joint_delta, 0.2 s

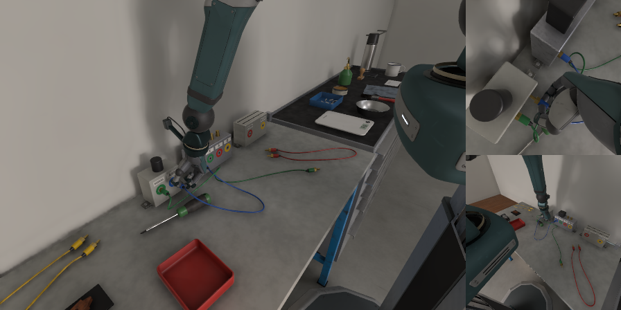R joints -6 68 91 10 119, 617 85 42, 37 57 -73, -18 -73 -66, 1, tips 17 34 105, 19 56 108, 7 45 63. Torso joints 858. Base. Camera 248 514 504, 35 -76 -54, -91 -41 -2

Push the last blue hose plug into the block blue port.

R497497509492503499t504515491i505478483m500500500 B500500500
